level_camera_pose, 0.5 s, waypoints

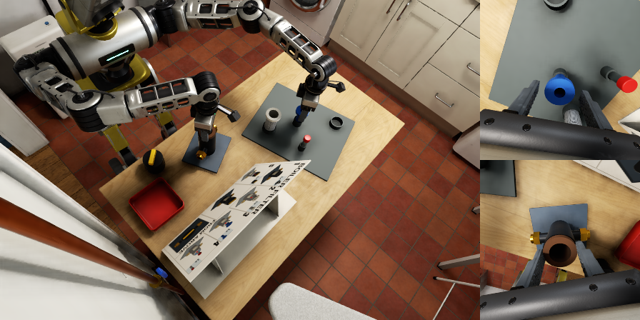R -30 820 499, 0 100 0, -18 0 -98, 52. L 303 862 626, 0 100 0, -24 0 -97, 68. Base. Camera 1819, 8 90 43, 100 -9 0
R492705375500600500482500402052 L576716406500600500476500403068 B500500500

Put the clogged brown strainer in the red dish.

R492690375500600499482499402036 L574708406500600500476500403079
